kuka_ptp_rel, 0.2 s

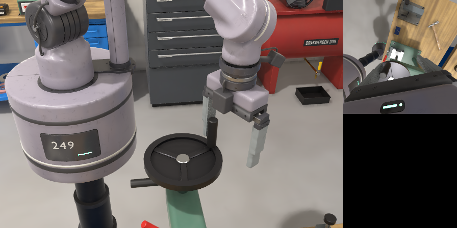R joints -45 34 89 -18 68 83, 375 353 1394, -2 -1 -100, 84 54 -2, 110. Torso joints 529. Camera 945 172 1883, -81 9 -58, 12 99 -1

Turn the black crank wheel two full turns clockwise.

PTP_REL {A1 4.73, A2 2.11, A3 -4.00, A4 -0.96, A5 2.08, A6 18.24}
